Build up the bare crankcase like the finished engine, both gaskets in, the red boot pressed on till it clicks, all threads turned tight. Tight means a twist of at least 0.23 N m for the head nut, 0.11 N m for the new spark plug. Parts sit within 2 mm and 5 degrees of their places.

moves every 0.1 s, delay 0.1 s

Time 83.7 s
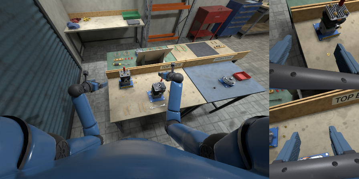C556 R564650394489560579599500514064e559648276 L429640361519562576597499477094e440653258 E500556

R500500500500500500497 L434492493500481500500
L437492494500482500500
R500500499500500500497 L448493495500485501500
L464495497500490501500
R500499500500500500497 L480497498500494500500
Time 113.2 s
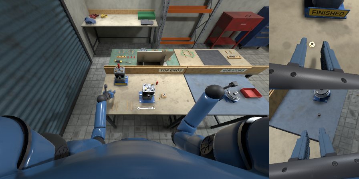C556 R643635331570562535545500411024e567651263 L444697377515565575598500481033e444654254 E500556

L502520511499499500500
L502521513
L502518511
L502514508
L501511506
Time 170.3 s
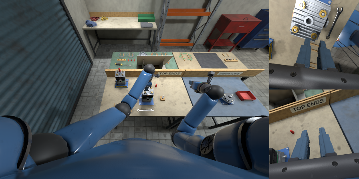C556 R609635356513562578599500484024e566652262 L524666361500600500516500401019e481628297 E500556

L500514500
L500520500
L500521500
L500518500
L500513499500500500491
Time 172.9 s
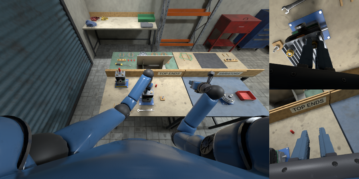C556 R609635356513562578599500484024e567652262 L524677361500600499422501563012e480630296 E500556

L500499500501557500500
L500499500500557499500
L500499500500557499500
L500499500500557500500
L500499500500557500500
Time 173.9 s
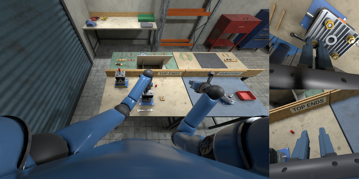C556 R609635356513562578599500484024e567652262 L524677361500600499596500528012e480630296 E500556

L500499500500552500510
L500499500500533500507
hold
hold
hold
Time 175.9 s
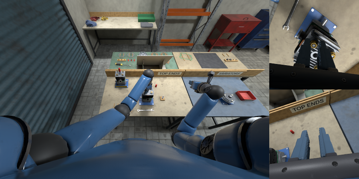C556 R609635356513562578599500484024e567652262 L525677361500600500450500587019e480630296 E500556

L500499499500443500500
L500500500500443500500
L500500500500443500500
L500500500500443500500
L500500500500442500500
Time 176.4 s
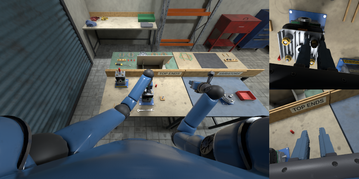C556 R609635356513562578599500484024e566652262 L525677361500600500400500496019e480630296 E500556

L500499500500443500500
L500499500500443500500
L500500500500443500500
L500500499500443500500
L500499499500443500500
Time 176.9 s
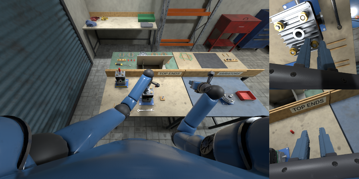C556 R609635356513562578599500484024e566652262 L525677361500600500458500409019e480630296 E500556

L499500500500447500500
L499500500500467500500
hold
hold
L500500500500500500500
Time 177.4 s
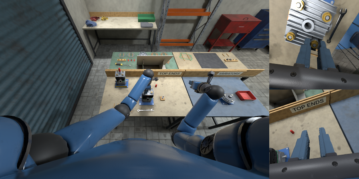C556 R609635356513562578599500484024e567652262 L524677361500600499519499402019e480630296 E500556

hold
L500499500500500500490
hold
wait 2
L500500500500504500500
L500500500500524500500
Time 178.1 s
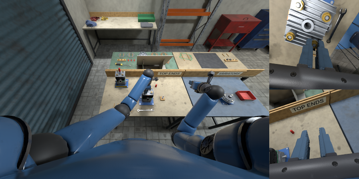C556 R609635356513562578599500484024e566652262 L524677361500600499518499402012e480630296 E500556

L500500500501546500497
L500500500501555499497
L500500500500557499505
L500500500500557500500
L500500500500557500500
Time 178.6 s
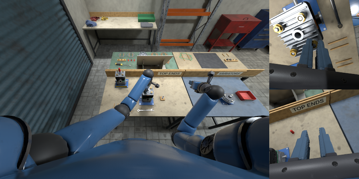C556 R609635356513562578599500484024e567652262 L525677361501600500434500425012e480630296 E500556

L500500500500557500500
L500500500500557500500
L500500500500557500500
L500500500500557500500
L500500500500557500500
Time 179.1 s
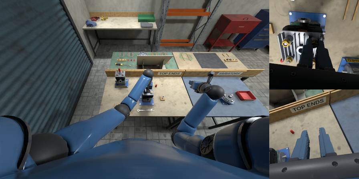C556 R609635356513562578599500484024e567652262 L525677361500600500403500524012e480630296 E500556

L500500500500557500500
L500500500500557500500
L500500500500557499500
L500500500500557499500
L500500500500557500500
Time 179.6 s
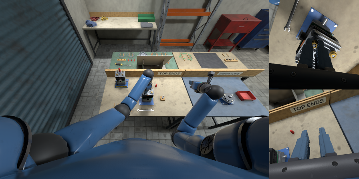C556 R609635356513562578599500484024e567652262 L525677361500600499476501597012e480630296 E500556

L500500500501557500500
L500500500501557499500
L500500500500557500500
L500500500500557500500
L500500500500557500500
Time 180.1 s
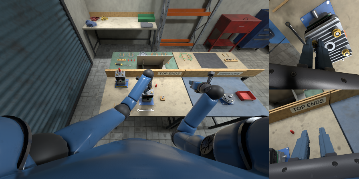C556 R609635356513562578599500484024e567652262 L525677361500600500575500566012e480630296 E500556

L500500500500557500500
L500500500500558499500
L500500500500554499510
L500500500500533500507
hold
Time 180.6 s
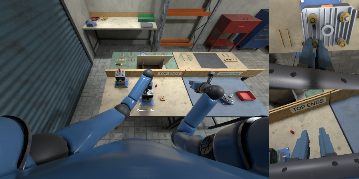C556 R609635356513562578599500484024e567652262 L525677361500600499596500471012e480630296 E500556

hold
hold
hold
L500500500500496500500
L500500500500476500500
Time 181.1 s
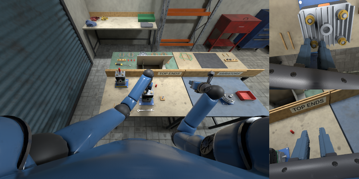C556 R609635356513562578599500484024e566652262 L525678361500600499595500468019e480630296 E500556

L500499500500455500500
L500499500500445500500
L500500500500443500500
L500500500500443500500
L500500500500443500500
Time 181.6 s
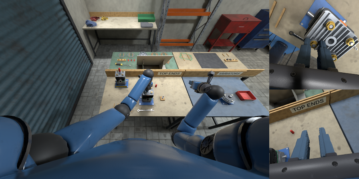C556 R609635356513562578599500484024e566652262 L525678361500600499584500554019e480630296 E500556

L500500499500443501500
L500499499500443501500
L500499500500443500500
L500500500500443500500
L499500500500443500500
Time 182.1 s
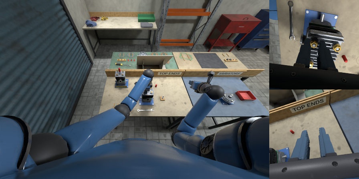C556 R609635356513562578599500484024e566652262 L525677361500600500491500600019e480630296 E500556

L500499500500443500500
L500500500500443500500
L500500500500443500500
L500500499499443500500
L500499499499443500500
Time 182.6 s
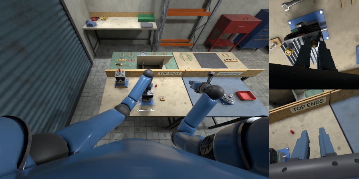C556 R609635356513562578599500484024e567652262 L525678361500600500408500538019e480630296 E500556

L500499500500443500500
L500500500500443500500
L500500500500443500500
L499500500500443500500
L500499500500442500500
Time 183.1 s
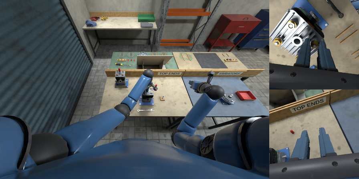C556 R609635356513562578599500484024e567652262 L525678361500600500423500436019e480630296 E500556

L500500500500443500500
L500500500500443500500
L500500499500447500490
L500499499500467500500
hold
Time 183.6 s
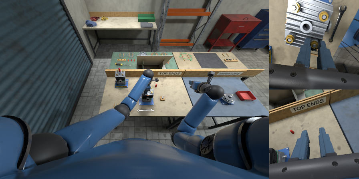C556 R609635356513562578599500484024e566652262 L525678361500600500514500401019e480630296 E500556

L500500500500498500500
L500500500500504500500
L500500500500525500500
L500500500500546500497
L500500500500555500497
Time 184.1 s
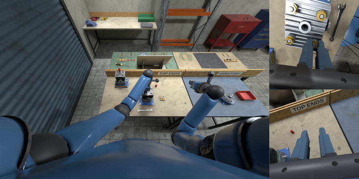C556 R609635356513562578599500484024e567652262 L525678361500600500493500400012e480630296 E500556

L500500500500557500497
L500500500500557500505
L500500500500557500500
L500500500500557500500
L500500501500557500500
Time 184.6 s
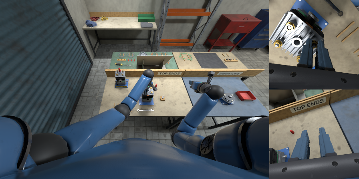C556 R609635356513562578599500484024e567652262 L525678361500600500409500460012e480630296 E500556

L500500501500557499500
L500500501500557499500
L500500501501557500500
L500500500501557500500
L500500500500557500500
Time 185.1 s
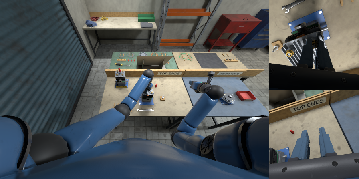C556 R609635356513562578599500484024e567652262 L525678361500600500422500562012e480630296 E500556

L500500500500557500500
L500500500500557499500
L500500500500557499500
L500500500500557500500
L500500500501557500500
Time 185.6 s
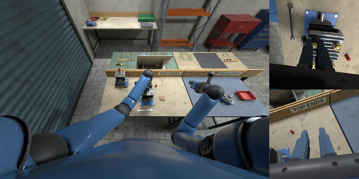C556 R609635356513562578599500484024e567652262 L524678361500600499519501598012e480630296 E500556

L500500500501557500500
L500500500500557500500
L500500500500557500500
L500500500500557500500
L500500500500558499500
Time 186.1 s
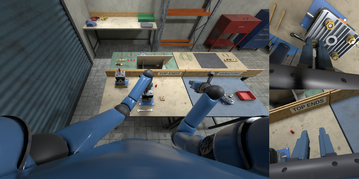C556 R609635356513562578599500484024e567652262 L524678361500600500596500529012e480630296 E500556

L500500500500554499500
L500500500500533500500
L500500500500511500500
hold
hold
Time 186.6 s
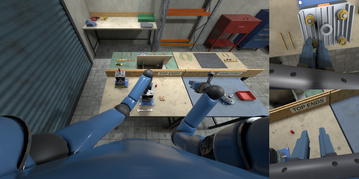C556 R609635356513562578599500484024e567652262 L525678361500600500594500467012e480630296 E500556

L500500500500500500510
L500500500500500500507
hold
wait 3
L500500500500487500500
L500499500500464500500
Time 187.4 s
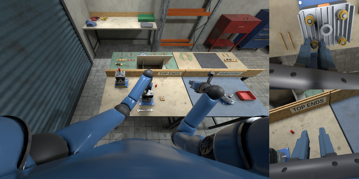C556 R609635356513562578599500484024e566652262 L525678361500600499595500469019e480630296 E500556

L500499500500448500500
L500500499500443500500
L500500499500443500500
L500499500500443500500
L500500500500443501500
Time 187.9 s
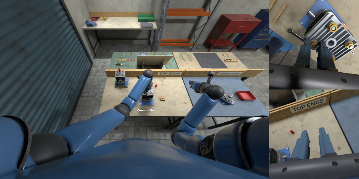C556 R609635356513562578599500484024e567652262 L525678361501600500578500563019e480630296 E500556

L500500500500443501500
L500499500500443500500
L500499500500443500500
L499500499500443500500
L500500500500443500500
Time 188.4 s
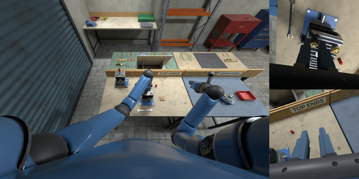C556 R609635356513562578599500484024e566652262 L525678361500600500480500598019e480630296 E500556

L500500500500443500500
L500500500500443500500
L500500499500443500500
L500499500500443500500
L500499500500443500500
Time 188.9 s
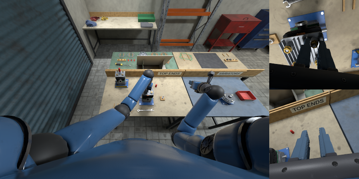C556 R609635356513562578599500484024e566652262 L525678361500600500404500528019e480630295 E500556

L499500500500443500500
L499500500500443500500
L500500500500443500500
L500499500500443500500
L500499499500443500500
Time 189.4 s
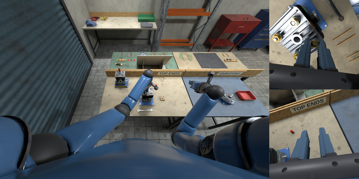C556 R609635356513562578599500484024e567652262 L525678361500600500431500427019e480630296 E500556

L500500499500443500500
L500500500500443500500
L500500500500456500490
L500499500500479500500
hold
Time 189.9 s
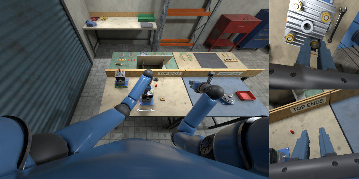C556 R609635356513562578599500484024e567652262 L525678361500600499517499402019e480630296 E500556

hold
L500500500
hold
L500500500501513500497
L500500500501536500497
L500500500500552500505
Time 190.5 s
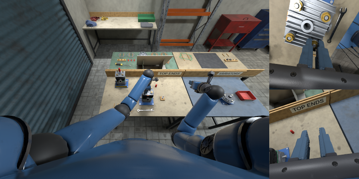C556 R609635356513562578599500484024e567652262 L525678361500600500511500401012e480630296 E500556

L500500500500557500500
L500500500500557499500
L500500500500557500500
L500500500500557500500
L500500500500557500500
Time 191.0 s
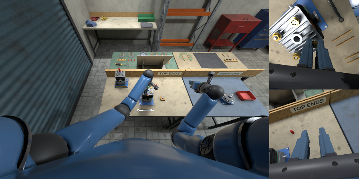C556 R609635356513562578599500484024e567652262 L525678361500600500419500441012e480630295 E500556

L500500500500557500500
L500500500500557500500
L500500500500557500500
L500500500500557500500
L500500500500557500500
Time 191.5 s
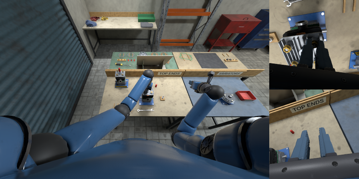C556 R609635356513562578599500484024e567652262 L525678361500600500410500544012e480630296 E500556

L500500500500557500500
L500500500500557500500
L500500500500557500500
L500500500500557500500
L500500500500557499500
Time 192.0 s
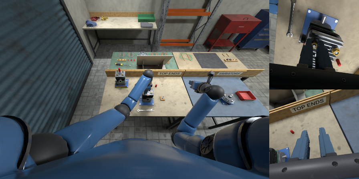C556 R609635356513562578599500484024e567652262 L525678361500600500497500600012e480630296 E500556

L500500500500557499500
L500500500500557500500
L500500500501557500500
L500500500500557500500
L500500500500558500500
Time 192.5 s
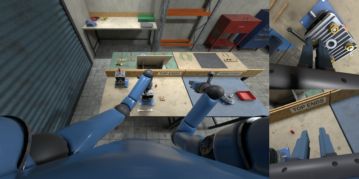C556 R609635356513562578599500484024e567652262 L525678361500600500587500549012e480630296 E500556

L500500500500557499500
L500500500500544499510
L500500500500521500507
hold
hold
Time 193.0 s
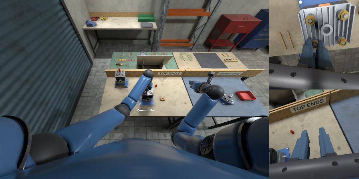C556 R609635356513562578599500484024e567652262 L525678361500600499595500467012e480630296 E500556

hold
hold
L500500500500487500500
L500500500500464500500
L500499500500448500500
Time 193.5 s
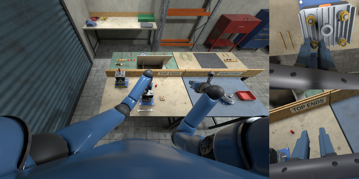C556 R609635356513562578599500484024e567652262 L525678361500600499597500475019e480630296 E500556

L500499500500444500500
L500500499500443500500
L500500499500443500500
L500500500500443500500
L500499500500443500500
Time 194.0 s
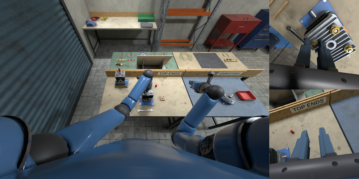C556 R609635356513562578599500484024e566652262 L525678361500600500571500571019e480630296 E500556

L500499500500443501500
L500500500500443501500
L500500500500443500500
L499500500500443500500
L499500500500443500500
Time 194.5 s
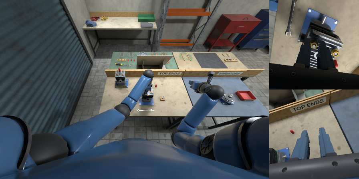C556 R609635356513562578599500484024e566652262 L525678361500600500470500595019e480630296 E500556

L500499499500443500500
L500499499500443500500
L500500500500443500500
L500500500500443500500
L500499500500443500500
